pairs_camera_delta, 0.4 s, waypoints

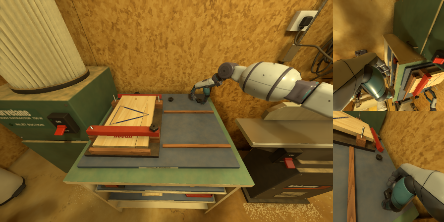R 222 -78 765, 0 76 64, -75 -42 50, 50, tips 22 23 153, 29 93 155, 6 94 154. L -474 238 249, 86 -33 39, 0 -76 -65, 45, tips 21 -25 153, 30 -90 154, 6 -90 155. Base. Head 0 40. Camera 1255, 0 -77 -64

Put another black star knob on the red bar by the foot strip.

R: position x=+0 y=+0 z=+0 grip=-13 thumb thumb_x=+0 thumb_y=+8 thumb_z=+0 index index_x=+0 index_y=-7 index_z=+0 middle middle_x=+0 middle_y=-7 middle_z=+0 | L: position x=+0 y=+0 z=+0 grip=+1 thumb thumb_x=+0 thumb_y=+0 thumb_z=+0 index index_x=+0 index_y=+0 index_z=+0 middle middle_x=+0 middle_y=+0 middle_z=+0 | base forward=+0 left=+0 turn_left=+0.0 | head pan=-0.1 tilt=+0.0
